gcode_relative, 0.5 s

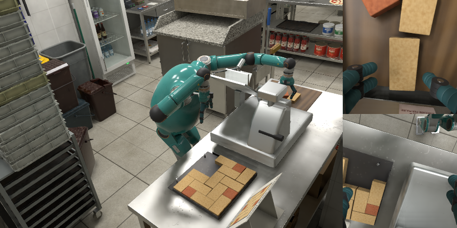R 271 -359 261, 0 0 -100, 0 100 0, 126, tips 0 -75 146, 12 74 147, -12 74 147. L 646 187 91, -2 0 -100, 97 -25 -2, 62, tips 0 40 145, 12 -39 147, -12 -39 147. Base. Camera 714 -1644 1190, -38 74 -56, 92 38 -12

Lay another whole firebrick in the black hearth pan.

T2 G91 G1 X1.7 Y-2.7 Z-8.9 A0.0 B0.0 C0.0 S61.9
